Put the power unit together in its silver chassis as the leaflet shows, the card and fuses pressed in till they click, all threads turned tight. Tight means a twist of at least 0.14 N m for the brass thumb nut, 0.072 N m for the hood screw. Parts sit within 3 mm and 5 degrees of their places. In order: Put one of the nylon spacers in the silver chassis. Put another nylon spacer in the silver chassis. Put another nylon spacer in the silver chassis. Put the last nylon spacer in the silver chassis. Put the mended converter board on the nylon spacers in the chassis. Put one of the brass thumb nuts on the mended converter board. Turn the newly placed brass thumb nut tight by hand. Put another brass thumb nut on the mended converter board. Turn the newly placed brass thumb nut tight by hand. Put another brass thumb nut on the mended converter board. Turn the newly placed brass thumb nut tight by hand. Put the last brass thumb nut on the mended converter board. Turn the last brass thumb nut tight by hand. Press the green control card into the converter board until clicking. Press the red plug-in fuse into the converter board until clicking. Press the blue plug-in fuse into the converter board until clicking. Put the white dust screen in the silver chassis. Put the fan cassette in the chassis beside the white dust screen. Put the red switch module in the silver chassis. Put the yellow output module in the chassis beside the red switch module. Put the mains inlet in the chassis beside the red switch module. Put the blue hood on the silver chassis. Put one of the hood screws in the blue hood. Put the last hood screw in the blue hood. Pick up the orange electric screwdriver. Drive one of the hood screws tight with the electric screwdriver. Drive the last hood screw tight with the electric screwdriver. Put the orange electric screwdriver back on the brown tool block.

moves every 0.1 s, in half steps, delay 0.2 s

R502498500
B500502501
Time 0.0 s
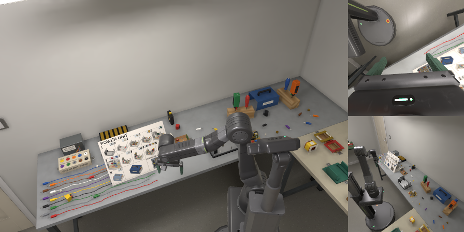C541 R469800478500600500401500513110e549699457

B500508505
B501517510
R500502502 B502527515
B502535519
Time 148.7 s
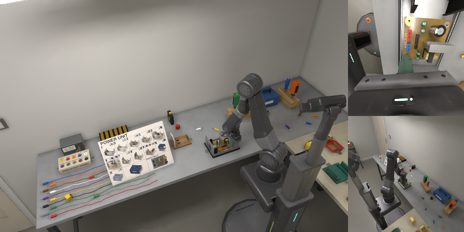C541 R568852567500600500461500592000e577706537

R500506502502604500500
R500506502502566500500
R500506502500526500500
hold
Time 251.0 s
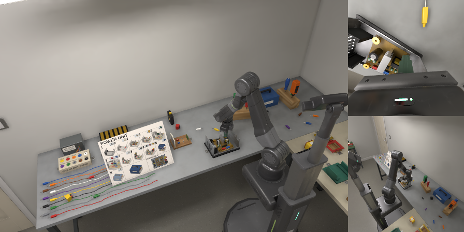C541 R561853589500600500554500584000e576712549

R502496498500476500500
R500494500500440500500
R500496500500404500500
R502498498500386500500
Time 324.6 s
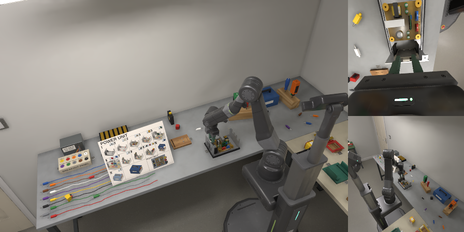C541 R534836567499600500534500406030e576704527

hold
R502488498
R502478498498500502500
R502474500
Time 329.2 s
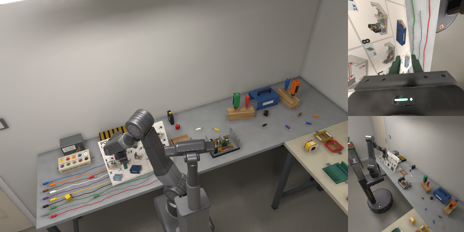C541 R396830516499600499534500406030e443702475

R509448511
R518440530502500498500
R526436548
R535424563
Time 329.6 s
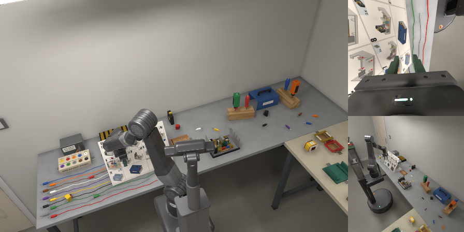C541 R397822518499600499534500406038e448700473

R540410572
R542406574
R540410573
R537424569
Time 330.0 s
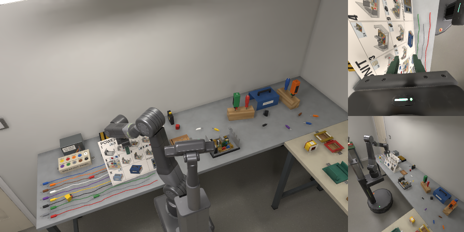C541 R402808528500600500534500406038e457698472

R535440565
R537466567
R542486576
R551498592
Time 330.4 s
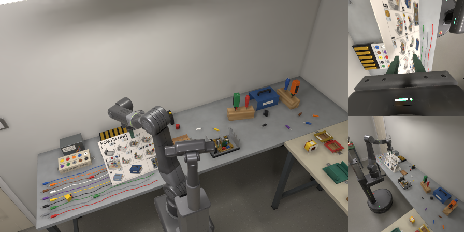C541 R411789545499600500534500406038e461698474

R556500605
R558500605
R554504599502502500500
R551522592
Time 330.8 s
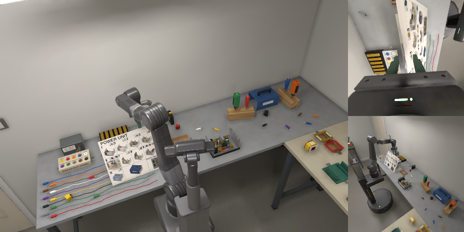C541 R422788564500600500534500406038e459700485

R549540590
R551554592
R554562597
R556566601
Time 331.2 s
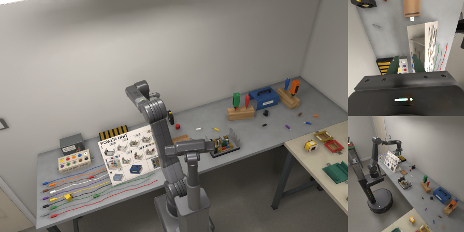C541 R432792585499600500533500406038e457706500

R556564601
R554564599
R554564599
R552562599
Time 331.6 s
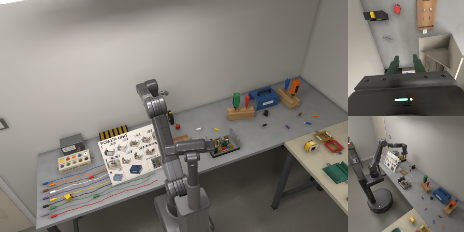C541 R444806607499600500533500406038e457718520

R551558594
R544552582
R537544569502502498500
R530534555
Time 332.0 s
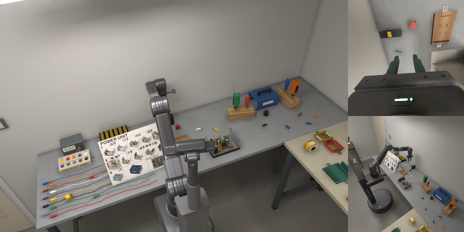C541 R455819628499600500533500406038e460735539

R523528544
R516518529
R509510515500500500500
R504502506
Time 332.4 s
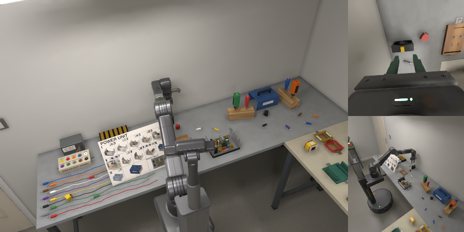C541 R462828641500600500532500405038e462750550

R500500500
hold
hold
hold
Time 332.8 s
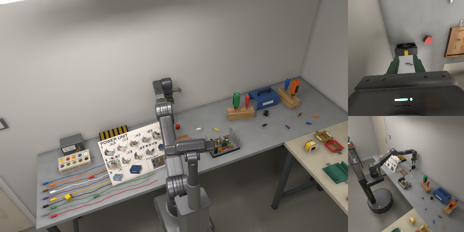C541 R464830644500600500532500405038e463754552

hold
hold
hold
R498496496
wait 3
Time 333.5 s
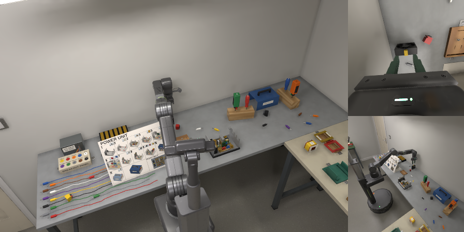C541 R463829643500600500532500405038e463754552

R498506498500500500490
R498516498
R500528496
R500536496
R500536496500498500500
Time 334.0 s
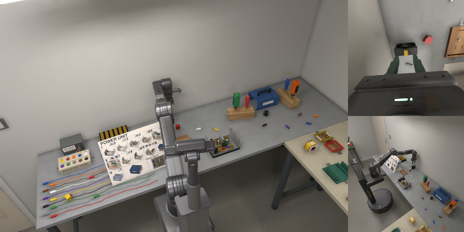C541 R463830643500600500532500405038e462755552

R498530498
R500522498
R500514498
R500506498
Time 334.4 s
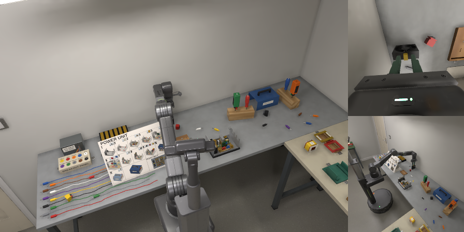C541 R463838643500600500533500406028e462757553

hold
hold
hold
R500498498500500500472
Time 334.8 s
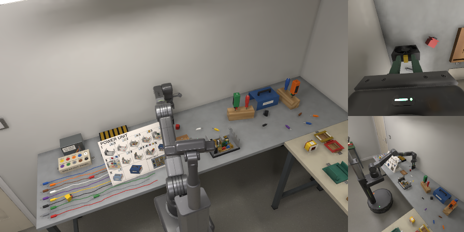C541 R463841643500600500533500406028e462758554

hold
hold
hold
hold
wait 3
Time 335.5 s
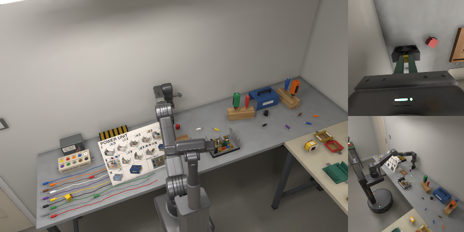C541 R463841643500600500533500406011e462758554

R498486496
R498472496
R500448498
R502434496502502500500
R509432489502510500500
R518440477500522500500
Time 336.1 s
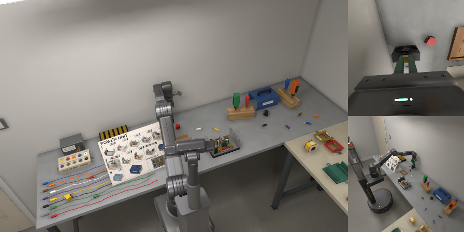C541 R463835643500600500533500406011e462756553

R533458463498542500500
R551472446500562500500
R566476429500582500500
R577474418500594500500
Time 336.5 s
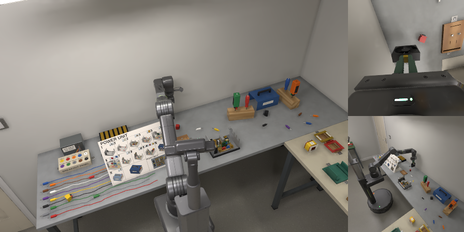C541 R467823639500600500516500401011e465746548

R581474412500600500500
R584474410498604500500
R584474410498606500500
R584474410500604500500
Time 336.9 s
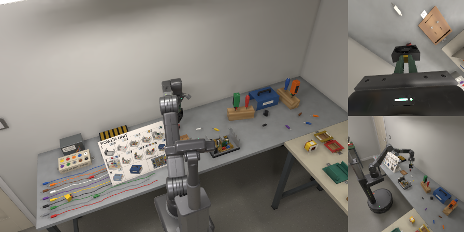C541 R483819623500600501452501412011e473729535

R584474410500604500500
R584474410498604500500
R584476410498606500500
R584480410498604498500
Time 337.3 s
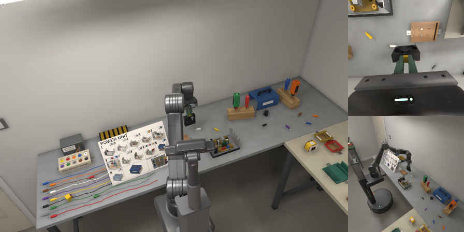C541 R501814604500600501404500471011e482716522

R581484412500602498500
R579488416500600500500
R570490423500590500500
R562492433498578500500
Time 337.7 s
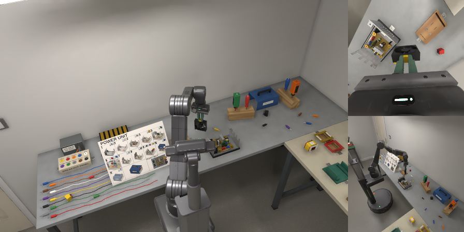C541 R519810586500600500411500545011e488709509

R549498446498564500500
R540508457500550500500
R524530472500532498500
R511550483500516498500
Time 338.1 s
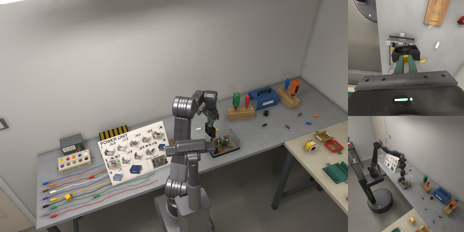C541 R533809572500600500451500587011e493705501

R502558494500506500500
R498554498
R498540498
R498522498
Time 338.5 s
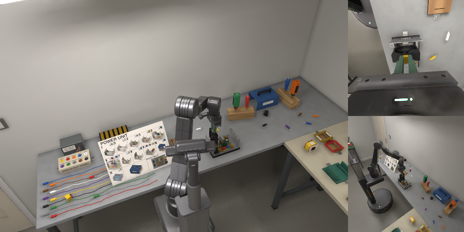C541 R537818568500600500466500594011e496707503

R498508498
hold
hold
R498498498
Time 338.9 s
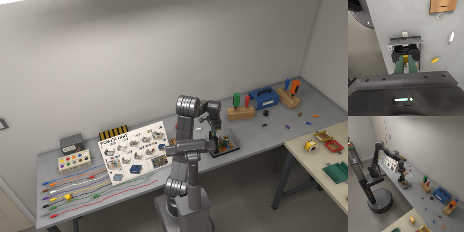C541 R537824568500600500466500594011e497709506

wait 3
R496500496
R492500495502500498500
R494500496
R498500498
R500504498
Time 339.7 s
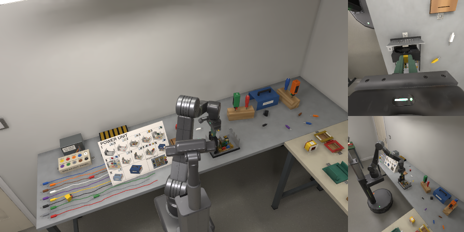C541 R536825567500600500466500594011e497708506

R498504498
R498502498
R498502498
R498506498
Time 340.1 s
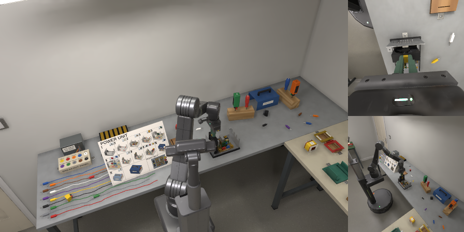C541 R536826567501600501466500594011e497709506

R498508498
hold
R498500498
hold
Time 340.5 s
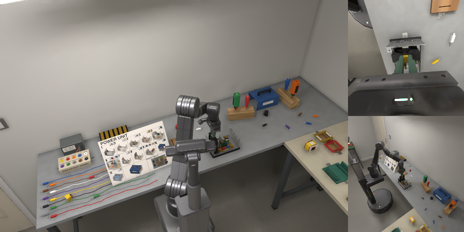C541 R536827567501600501466500594011e497709507

hold
R498508498
R498518498
R498532498
R498540496
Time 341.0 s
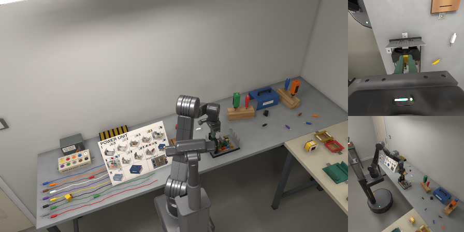C541 R536829567501600501466499594011e497709508

R500538498
R500530498
R498522498
R498514498
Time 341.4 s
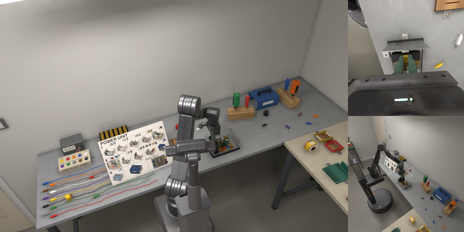C541 R536837567500600501466500594011e499712512

R498506498
hold
hold
R498500498500500500511
hold
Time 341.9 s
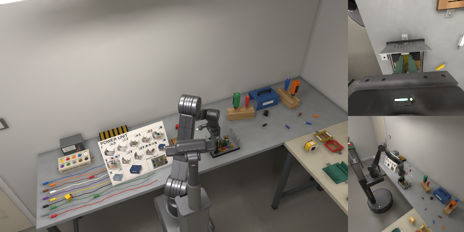C541 R536840567501600501466500594011e499714514

hold
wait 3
R498496498
R500490498
R500482498
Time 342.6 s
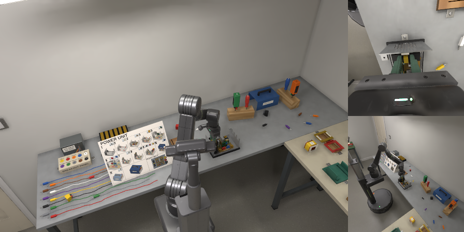C541 R536840567500600501466500594022e499714515

R498476498
R498476498
R498482498
R500490498
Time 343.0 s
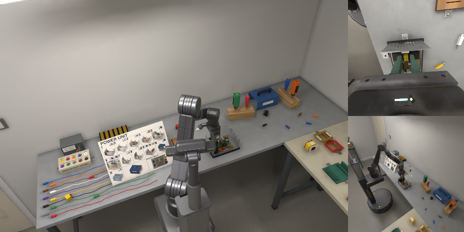C541 R536837567501600501466500594022e499713513

hold
R498498498
hold
hold
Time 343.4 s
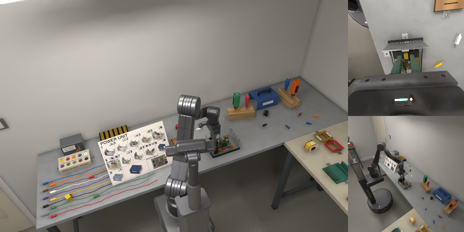C541 R536835567500600501466500594022e498712512

hold
R498488498500500500530
R496478500
R487468509502494500500
R476468520500488500500
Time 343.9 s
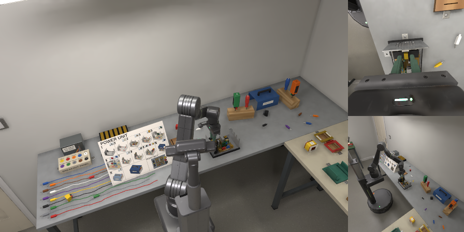C541 R536834567500600500466500594022e498711511

R457480537500478500500
R440498551500470500500
R424506568500462500500
R413508579498458500500
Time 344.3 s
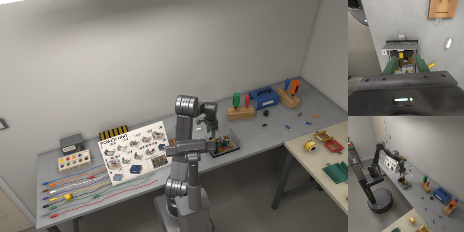C541 R531828572500600501458499591052e495710510

R405514585498454500500
R405518585500452500500
R405522585502452500500
R407526583502454502500
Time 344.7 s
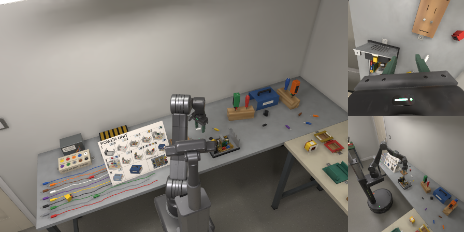C541 R513831588501600500432501574052e487715520

R411526579500456502500
R418524576502458500500
R426520566502464500500
R435518555502470500500
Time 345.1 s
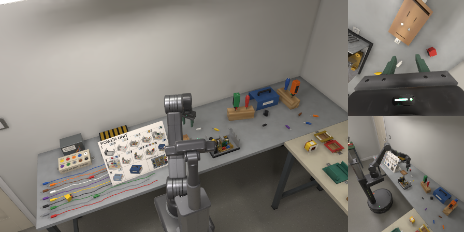C541 R496836604500600500413500550052e478725532

R450514542500474502500
R461510533500480502500
R474506522502488500500
R485502513502492500500
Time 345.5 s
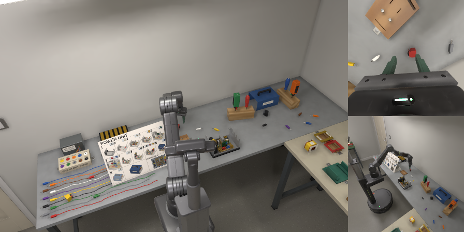C541 R480840619500600500403500524052e471734540

R494500504
hold
hold
hold
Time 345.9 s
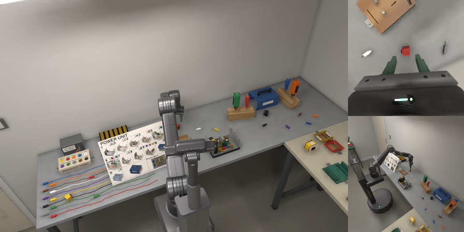C541 R476842623500600500401500517052e469737542

hold
R498506498500500500490
R498516498
R498530498500502500500
R500540498
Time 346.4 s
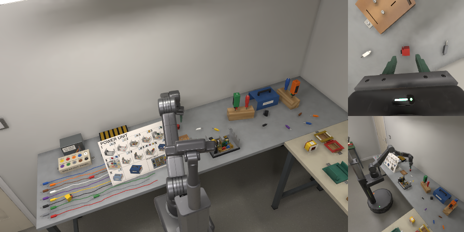C541 R476842623500600500402500517052e469737542

R500540498
R500534498
R500524496
R500516496
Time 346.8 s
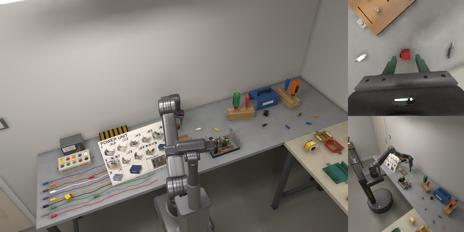C541 R476850623500600500402500518052e469741545

hold
R498500498
hold
hold
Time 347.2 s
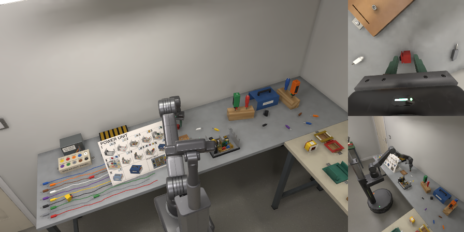C541 R476854623500600500402500518042e469743546

R500498498500500500460
R500498498500500500460
R500498498500500500460
hold
R500498498500500500462
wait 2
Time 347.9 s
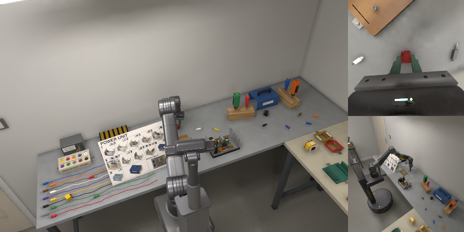C541 R476854623500600500402500518026e469743546

hold
R498498498
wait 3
R500488498
R500474498
R500452498
R500436498
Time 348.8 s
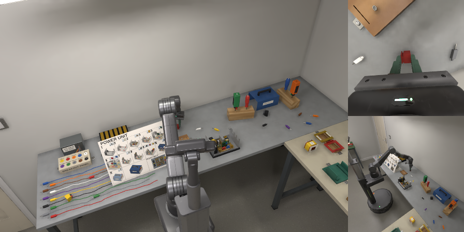C541 R476853623500600500402500518026e469743546

R511432493500498500500
R527440484500496500500
R554456472500492500500
R577468462500488500500
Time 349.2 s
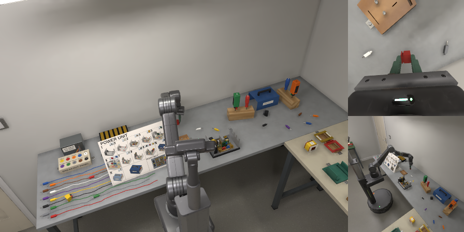C541 R477840622500600500401500517026e469737542

R598472452500484500500
R611470447500482498500
R617470443500482498500
R617470443500482500500
